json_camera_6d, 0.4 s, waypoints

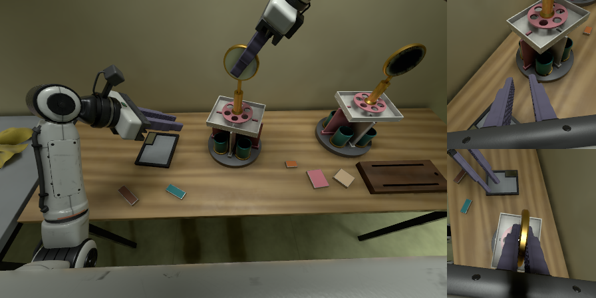R 35 -196 444, -47 39 79, 30 -78 56, 9. L -141 -74 523, 56 1 83, 64 63 -44, 26. Base. Camera 563, 0 -58 -81
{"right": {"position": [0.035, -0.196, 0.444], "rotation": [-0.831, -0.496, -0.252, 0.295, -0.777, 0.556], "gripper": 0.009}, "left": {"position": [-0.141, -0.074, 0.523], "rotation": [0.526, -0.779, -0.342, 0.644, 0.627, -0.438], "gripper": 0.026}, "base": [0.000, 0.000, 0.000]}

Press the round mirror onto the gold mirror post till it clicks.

{"right": {"position": [0.035, -0.190, 0.452], "rotation": [-0.830, -0.497, -0.252, 0.296, -0.777, 0.556], "gripper": 0.000}, "left": {"position": [-0.141, -0.074, 0.523], "rotation": [0.526, -0.779, -0.342, 0.644, 0.627, -0.438], "gripper": 0.026}, "base": [0.000, 0.000, 0.000]}
